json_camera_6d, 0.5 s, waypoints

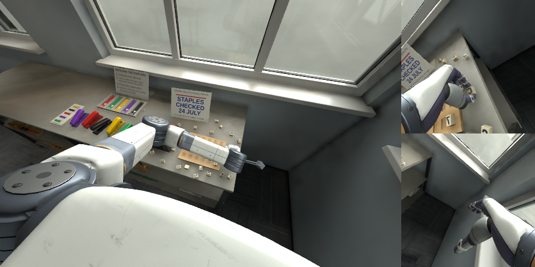R 548 203 309, 0 60 80, 38 -74 56, 96, tips 15 -12 123, 21 106 124, 4 106 125, -13 107 122, -28 104 102. L 167 140 711, 0 60 80, -25 78 -58, 9, tips 15 -28 124, 16 -62 125, 7 -44 72, -10 -40 64, -21 -39 57. Base. Head 22 53. Camera 674, 0 -60 -80
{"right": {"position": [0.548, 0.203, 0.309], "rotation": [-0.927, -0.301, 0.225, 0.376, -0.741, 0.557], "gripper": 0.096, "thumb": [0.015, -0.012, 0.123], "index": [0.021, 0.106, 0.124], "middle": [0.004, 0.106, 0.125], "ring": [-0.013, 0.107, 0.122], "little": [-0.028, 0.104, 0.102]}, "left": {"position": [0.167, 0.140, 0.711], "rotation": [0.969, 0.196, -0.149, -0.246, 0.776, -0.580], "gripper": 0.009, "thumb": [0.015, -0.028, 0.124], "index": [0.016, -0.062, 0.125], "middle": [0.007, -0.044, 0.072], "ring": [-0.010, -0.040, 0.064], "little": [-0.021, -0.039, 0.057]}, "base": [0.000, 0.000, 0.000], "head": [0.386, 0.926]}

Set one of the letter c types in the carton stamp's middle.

{"right": {"position": [0.548, 0.203, 0.309], "rotation": [-0.927, -0.301, 0.226, 0.376, -0.741, 0.557], "gripper": 0.096, "thumb": [0.015, -0.012, 0.123], "index": [0.021, 0.106, 0.124], "middle": [0.004, 0.106, 0.125], "ring": [-0.013, 0.107, 0.122], "little": [-0.028, 0.104, 0.102]}, "left": {"position": [0.099, 0.097, 0.697], "rotation": [0.967, 0.202, -0.152, -0.253, 0.775, -0.579], "gripper": 0.000, "thumb": [0.016, -0.036, 0.123], "index": [0.017, -0.056, 0.124], "middle": [0.007, -0.044, 0.068], "ring": [-0.010, -0.041, 0.060], "little": [-0.021, -0.040, 0.054]}, "base": [0.000, 0.000, 0.000], "head": [0.386, 0.926]}
